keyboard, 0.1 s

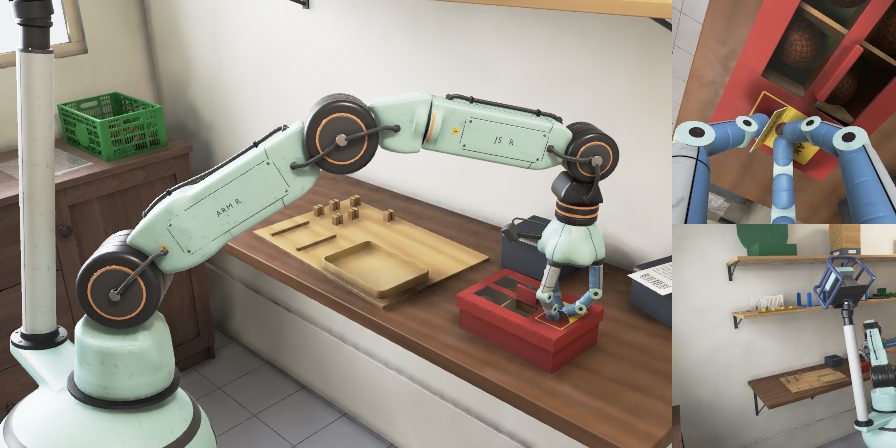R 316 598 973, -7 100 -5, 75 9 65, 9, tips 0 -22 144, 8 4 142, -7 3 142. Base. Camera 675, -2 41 91, 100 5 0

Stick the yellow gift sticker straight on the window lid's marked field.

> z9
